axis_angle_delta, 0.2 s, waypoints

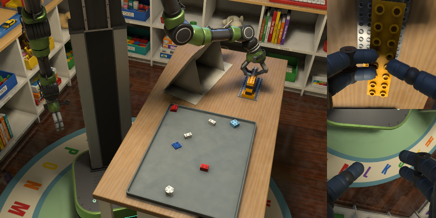R -78 -253 627, 38 8 -92, 90 19 39, 45, tips 0 -32 145, 12 30 147, -12 30 147. L 49 719 880, 0 3 -100, 56 83 3, 10, tips 0 15 127, 12 -13 128, -12 -13 128. Base. Camera 1442 -87 1989, -73 19 -65, 24 97 1

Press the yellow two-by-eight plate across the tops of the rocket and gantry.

right position: 0.0 0.1 0.0; rotation: 0.20 -0.89 -0.41 0.3; gripper: 4.5; thumb: 0.0 -0.1 0.0; index: 0.0 0.0 0.0; middle: 0.0 0.0 0.0
left position: 0.0 -0.1 -1.4; rotation: -0.96 0.25 -0.08 1.0; gripper: 0.6; thumb: 0.0 -0.3 -0.1; index: 0.0 0.1 0.0; middle: 0.0 0.1 0.0
base: 0.0 0.0 0.0
